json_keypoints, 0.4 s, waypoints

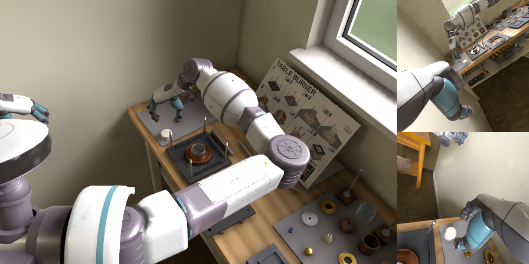R 700 -249 121, 0 0 -100, 13 99 0, 58, tips 22 19 153, 34 97 154, 9 98 154. L 502 171 257, 1 0 -100, -49 87 0, 58, tips 21 -19 153, 30 -97 154, 6 -97 155. Base. Camera -247 -382 1100, 66 1 -75, 1 -100 0
{"right": {"points": [700.0, -249.3, 241.2, 694.9, -287.8, 121.0, 705.0, -210.1, 121.3], "thumb": [21.6, 18.8, 153.1], "index": [34.0, 97.4, 154.4], "middle": [8.8, 97.6, 154.2]}, "left": {"points": [500.7, 170.5, 377.1, 482.3, 204.3, 257.0, 520.7, 136.7, 257.3], "thumb": [21.4, -18.9, 152.8], "index": [29.7, -96.8, 154.4], "middle": [6.0, -97.2, 154.6]}, "base": [0.0, 0.0, 0.000]}

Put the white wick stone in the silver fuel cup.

{"right": {"points": [706.2, -242.1, 191.5, 702.2, -280.4, 71.3, 711.4, -202.8, 71.7], "thumb": [21.5, 18.9, 153.1], "index": [34.0, 97.1, 154.4], "middle": [8.7, 97.9, 154.2]}, "left": {"points": [500.4, 169.9, 377.2, 481.9, 203.5, 257.1, 520.3, 135.9, 257.4], "thumb": [21.6, -18.6, 152.8], "index": [29.7, -96.4, 154.6], "middle": [6.0, -96.9, 154.1]}}
